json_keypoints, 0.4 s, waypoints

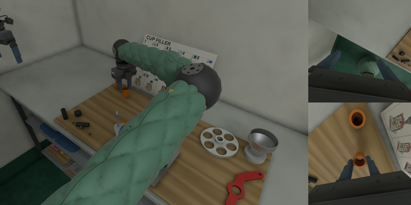R 906 -57 76, 0 0 -100, 82 -57 0, 39. L 715 405 237, 0 0 -100, 0 -100 0, 110. Base. Camera 167 -450 647, 75 24 -62, 33 -94 4
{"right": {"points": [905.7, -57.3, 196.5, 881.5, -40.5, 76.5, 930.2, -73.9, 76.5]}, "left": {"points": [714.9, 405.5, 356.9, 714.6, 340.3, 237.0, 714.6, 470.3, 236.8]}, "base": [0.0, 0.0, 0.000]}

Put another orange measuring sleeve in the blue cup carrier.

{"right": {"points": [788.5, -117.6, 293.0, 768.1, -101.2, 172.9, 810.0, -133.9, 173.1]}, "left": {"points": [713.9, 404.7, 357.8, 713.6, 339.7, 237.8, 713.7, 469.7, 237.8]}, "base": [0.0, 0.1, 0.001]}
